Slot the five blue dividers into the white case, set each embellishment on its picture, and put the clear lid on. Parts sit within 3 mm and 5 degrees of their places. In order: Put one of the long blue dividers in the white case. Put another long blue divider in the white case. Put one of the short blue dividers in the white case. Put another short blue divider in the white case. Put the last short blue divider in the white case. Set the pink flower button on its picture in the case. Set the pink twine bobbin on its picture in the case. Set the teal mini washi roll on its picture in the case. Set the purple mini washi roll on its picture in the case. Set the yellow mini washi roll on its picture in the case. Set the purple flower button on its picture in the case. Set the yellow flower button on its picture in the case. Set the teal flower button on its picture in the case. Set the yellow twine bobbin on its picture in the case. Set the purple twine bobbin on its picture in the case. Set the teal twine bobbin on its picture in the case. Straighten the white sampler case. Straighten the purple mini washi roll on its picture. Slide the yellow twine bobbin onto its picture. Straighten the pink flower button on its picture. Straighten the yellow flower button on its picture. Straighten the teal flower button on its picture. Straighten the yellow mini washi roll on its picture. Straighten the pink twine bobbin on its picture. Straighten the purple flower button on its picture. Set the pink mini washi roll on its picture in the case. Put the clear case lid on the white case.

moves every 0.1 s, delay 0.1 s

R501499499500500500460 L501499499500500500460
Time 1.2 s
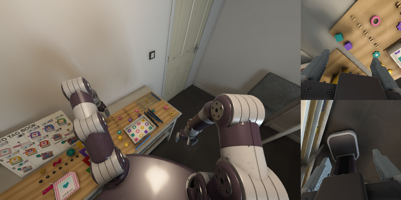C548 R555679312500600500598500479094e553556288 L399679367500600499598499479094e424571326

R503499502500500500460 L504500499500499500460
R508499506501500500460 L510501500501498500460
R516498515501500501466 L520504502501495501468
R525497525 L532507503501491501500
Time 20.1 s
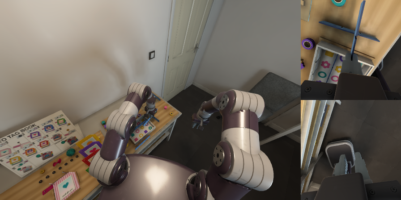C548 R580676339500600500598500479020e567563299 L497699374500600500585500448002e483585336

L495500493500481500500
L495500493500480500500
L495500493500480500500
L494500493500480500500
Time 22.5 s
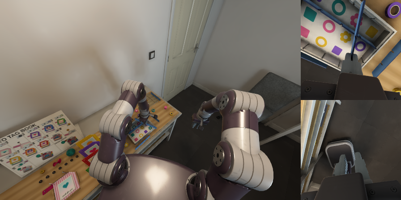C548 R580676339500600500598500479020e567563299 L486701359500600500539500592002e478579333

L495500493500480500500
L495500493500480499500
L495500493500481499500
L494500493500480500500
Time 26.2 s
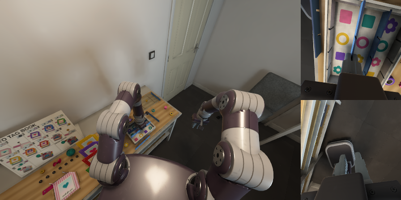C548 R580676339500600500598500479020e567563299 L477707349501600499433501574002e473581334

hold
hold
hold
L500503499
L500508499501500500500
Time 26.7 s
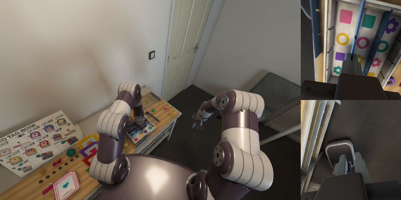C548 R580676339500600500598500479020e567563299 L477708349501600499433501574002e473582334

L500512499
L499512499
L499510499
L500507499
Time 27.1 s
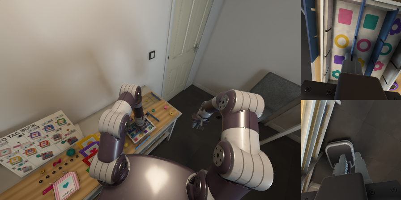C548 R580676339500600500598500479020e567563299 L477713349501600500433501574002e474587336

L500503499
hold
hold
L500500499500500500512
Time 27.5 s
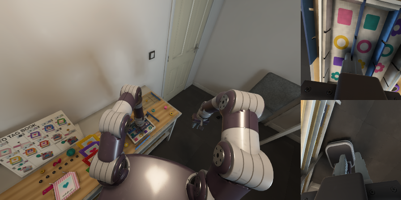C548 R580676339500600500598500479020e567563299 L477714349501600500433501574002e474587336

hold
hold
hold
L499493499
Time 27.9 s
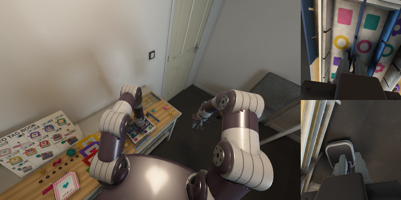C548 R580676339500600500598500479020e567563299 L477714349501600500433501574014e474588336

L499482499
L500473495
L502470486500499500500
L504478475
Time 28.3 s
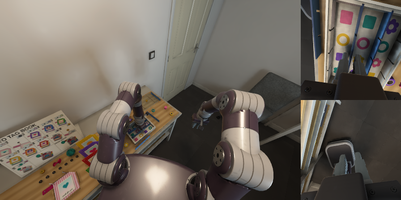C548 R580676339500600500598500479020e567563299 L478705346501600500433500574014e474579332

L506492465500498500500
L507504459
L506507459500498500500
L505506464
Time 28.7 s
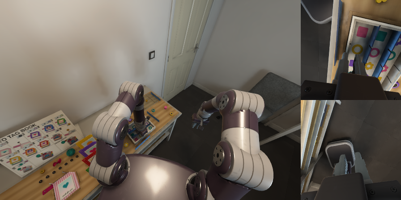C548 R580676339500600500598500479020e567563299 L480704331500600501431499573014e479577325

L504504474
L502503484499499500500
L500501493
hold
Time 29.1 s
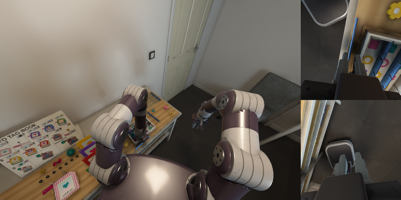C548 R580676339500600500598500479020e567563299 L482705324500600500430500572014e482578323

hold
L499507499
L499515499
L499520499
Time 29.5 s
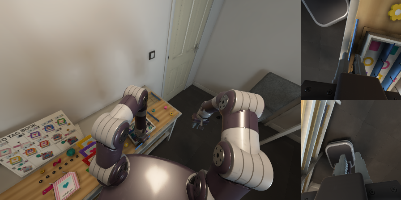C548 R580676339500600500598500479020e567563299 L481709324500600500430500572014e482581325

L500518499
L500512499
L500505499
L499501499
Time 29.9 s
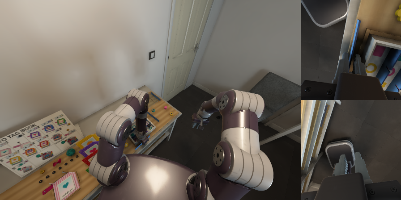C548 R580676339500600500598500479020e567563299 L481714323500600500430500572014e483587326

hold
L500499500500500500486
L500499499
hold
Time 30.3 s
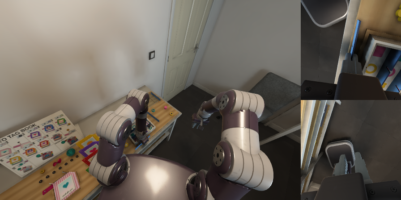C548 R580676339500600500598500479020e567563299 L482714324500600500430500572002e483587327

hold
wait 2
L499493499
L499484499
L499474499500502500500
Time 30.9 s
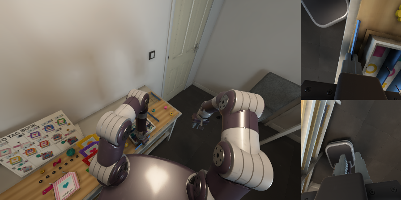C548 R580676339500600500598500479020e567563299 L481712323500600500430500572002e482584325

L500468500500505500500
L500475500500511500500
L499487500500516500500
L499495500500519500500
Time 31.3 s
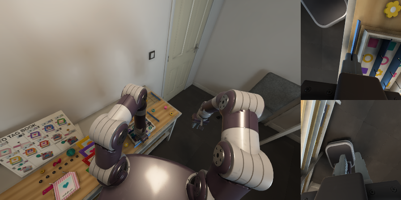C548 R580676339500600500598500479020e567563300 L481702324500600500439500579002e481574322

L499496501500520500500
L499495501500520500500
L498495500500520500500
L498496500500520500500
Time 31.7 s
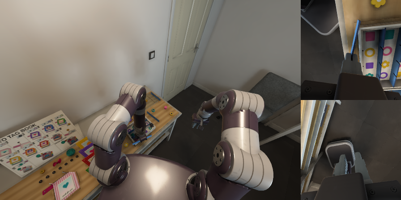C548 R580676339500600500598500479020e567563299 L481700324500600500464500593002e479573321

L498496501500520500500
L497496502500520500500
L497497502501520501500e497498500
L497498502501520501500
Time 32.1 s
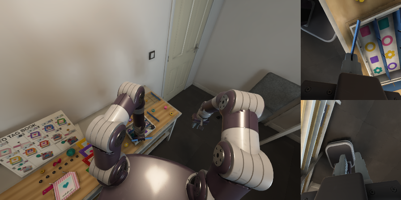C548 R580676339500600500598500479020e567563299 L480699325500600500493500600002e478572320

L497498503500520500500
L497499503500520500500
Re500500499 L497499502500520500500e499500507
L497499502500520500500
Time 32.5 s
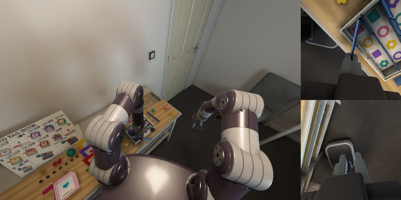C548 R580676339500600500598500479020e567563299 L479699326500600500522500598002e477572322

L496500502500520500500
L496500503501520500500
L497499502501519501500
L497499502500520501500
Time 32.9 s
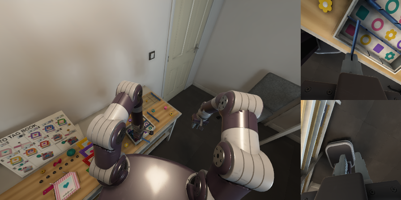C548 R580677339500600500598500479020e567564299 L478700327500600500546500589002e476572323

L497500503500520500500
L497500503500520500500
L497500503500520500500
L497500502500520500500
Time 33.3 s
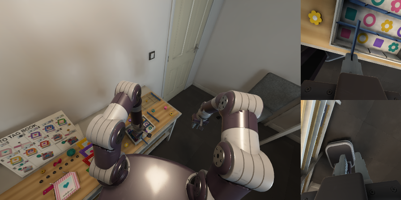C548 R580677339500600500598500479020e567564299 L477700329500600500572500569002e475573323

L497500502500520500500
L497500502501519501500
L496500503501520501500
L496499502500520501500
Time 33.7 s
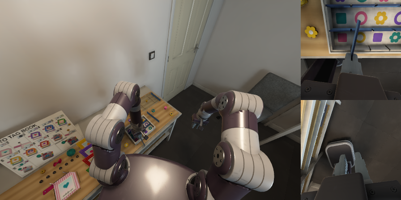C548 R580677339500600500598500479020e567564299 L475700330500600500589500545002e473574321

L497499502500520501500
L497500503500520500500
L497500503500520500500
L497500502500520500500
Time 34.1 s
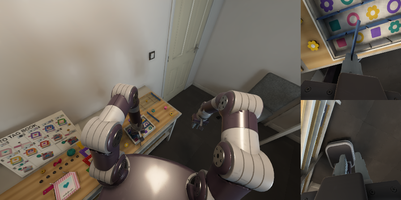C548 R580677339500600500598500479020e567564299 L474700332500600500599500517002e472574323

L497500503500519500500
L497500502500519500500
L497500502500520500500
L497499503501520500500e497501501
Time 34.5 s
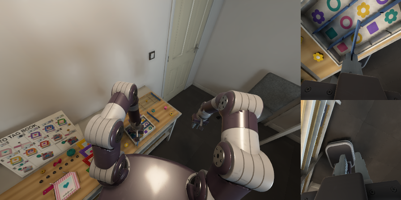C548 R580677339500600500598500479020e567564299 L473701333500600500599500488002e471574325

L497500503501520501500e498501502
L497500502500520501500
L497499502500520501500
L497500502500520500500
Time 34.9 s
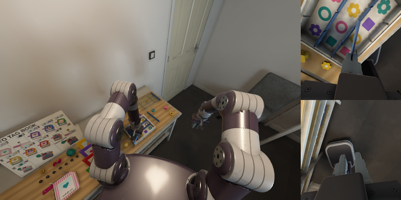C548 R580676339500600500598500479020e567563299 L472700334500600500591500459002e470573325

L497500503500520500500
L497500503500519500500
L497500502501519500500
L497499502501520500500
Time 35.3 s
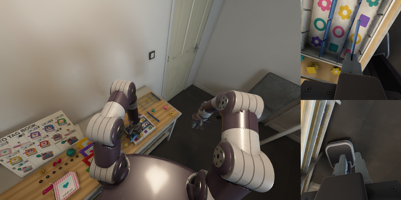C548 R580676339500600500598500479020e567564299 L471700336500600500578500438002e469574327

L496499502500520500500
L496500502500520501500
L497501503500520501500
L498500503500520500500
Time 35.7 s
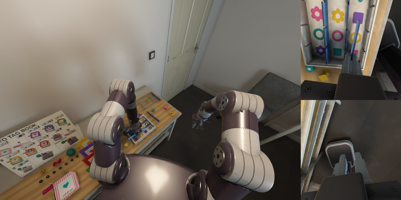C548 R580676339500600500598500479020e567564299 L469701337500600500557500418002e468574328

L497500502500520500500
L497500502501520500500
L497499502501520500500
L497499502500519500500
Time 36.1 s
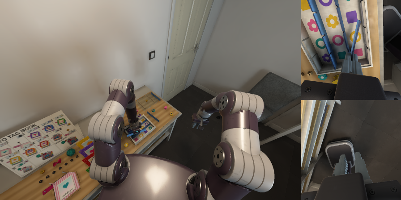C548 R580676339500600500598500479020e567564299 L468701339500600500526500403002e467574329

L497500503500519500500
L497500503500520500500
L497500503501520500500
L497500502500520501500
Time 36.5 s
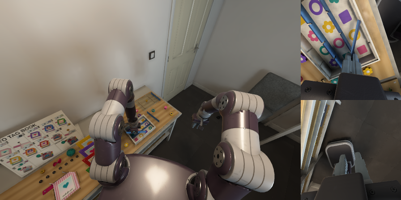C548 R580676339500600500598500479020e567564299 L467701340500600500498500400002e466574331

L497500502500520501500
L497500502500520500500
L497500502501520500500
L497500502501519500500
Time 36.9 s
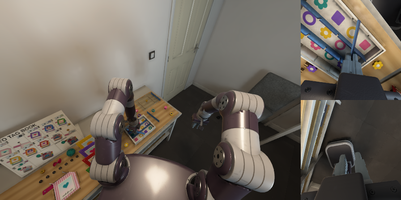C548 R580676339500600500598500479020e567564299 L466701342500600500468500405002e465575332

L497499502500520500500
L497500502500520500500
L497500502500519500500
L497500502500518500500
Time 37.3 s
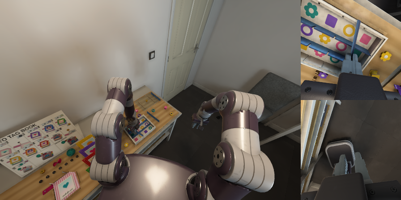C548 R580676339500600500598500479020e567564299 L465702343500600500442500418002e464575333

L497500502500517500500
L497500503501512500500
L497500502501507500500
L498499501
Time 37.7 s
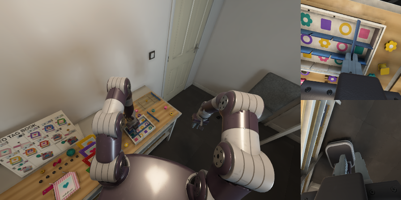C548 R580676339500600500598500479020e567563299 L464702344500600501426501432002e463575334

hold
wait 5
L500500499
hold
hold
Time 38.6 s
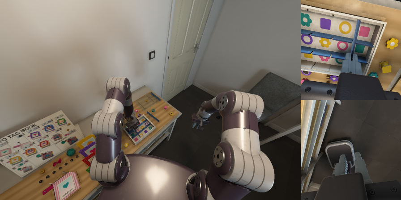C548 R580676339500600500598500479020e567564299 L463702345500600501426501433002e462575334

hold
L499505499499500501500
L498509498
L499509499
L499505500
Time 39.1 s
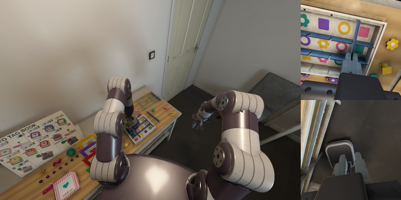C548 R580676339500600500598500479020e567563299 L463704345499600499426499433002e463577336

L501502500
L502501501
L503501501
L503500502501500500500
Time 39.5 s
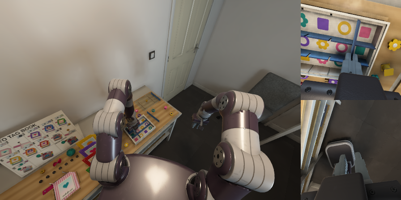C548 R580676339500600500598500479020e567564299 L463706345499600500426499433002e463579337

L502499502
L501499502
L500500501
L499500500
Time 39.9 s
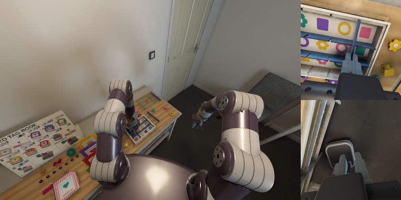C548 R580676339500600500598500479020e567564299 L464706345499600500425499433002e464580337

L499500499
L500500498
L500501498
L499502498
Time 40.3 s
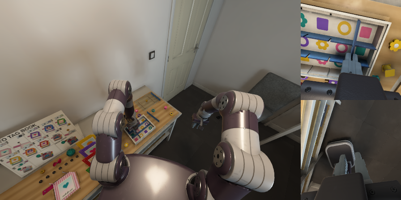C548 R580676339500600500598500479020e567564299 L463707345499600500426500433002e463580335

L499501499
hold
hold
hold
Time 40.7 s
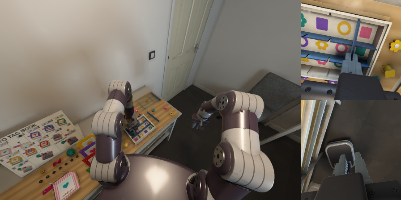C548 R580676339500600500598500479020e567564299 L463707345499600500426500433002e463580335

L500504499
L500509499
L500512499
L500512499
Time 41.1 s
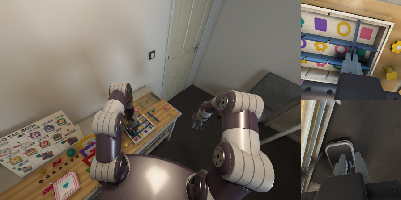C548 R580676339500600500598500479020e567564299 L463711345499600500426500433002e463584335

L500510498
L500506499
hold
L500500499
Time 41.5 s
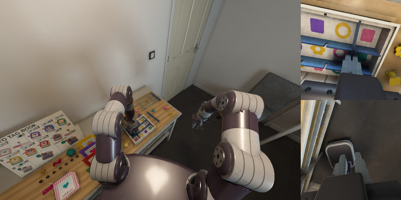C548 R580676339500600500598500479020e567563299 L463714345499600500426500433002e463587335

hold
hold
hold
L500500499500500500512
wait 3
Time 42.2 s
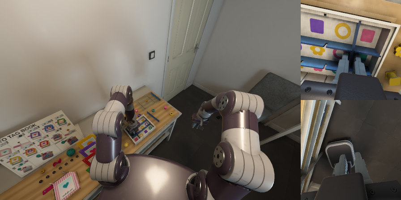C548 R580676339500600500598500479020e567564299 L463714345499600500426500433014e463587336

L500498499
L500489499
L500480499500500499500
L500484499
hold
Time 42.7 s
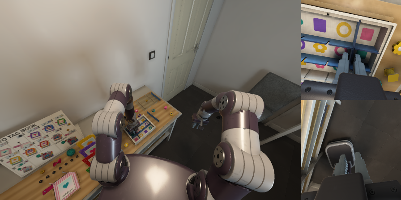C548 R580676339500600500598500479020e567563299 L463709345500600500426500433014e463581335

hold
hold
L499499499
L499499499
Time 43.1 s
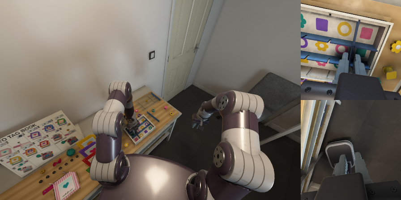C548 R580676339500600500598500479020e567564299 L463708345500600500426500433014e462581336

hold
hold
L500500499501500501500
hold
hold
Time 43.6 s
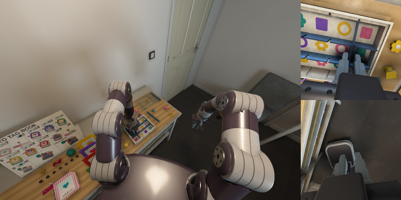C548 R580676339500600500598500479020e567564299 L463708345499600501426500433014e463582335

L499499499
L501495501500500500510
Re500501500 L506483506e504486495
L514476513500499500500
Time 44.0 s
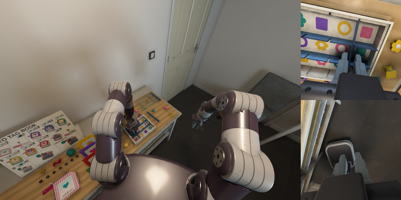C548 R580676339500600500598500479020e567564299 L463708346499600501426500433024e463581335

L524484523499498500500
Re500500501 L533497531498497499500e520511490
L537503537498497499500
L542501542497497498500
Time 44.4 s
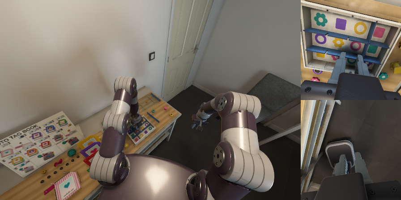C548 R580678339500600500598500479020e567565299 L471705354498600503427501431024e470579339

L555497545496497496500
L559502544497497495500e527526502
L547503539e521527502
Re501500502 L534503535501497499500e515526504
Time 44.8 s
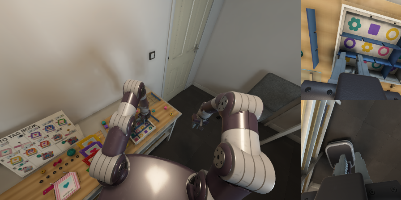C548 R580676339500600500598500479020e566564298 L489704372499600500430499428024e481586340

L529502531e512525505
L524503526501498499500e511525504
L517502517e507520503
L510501510e503513502
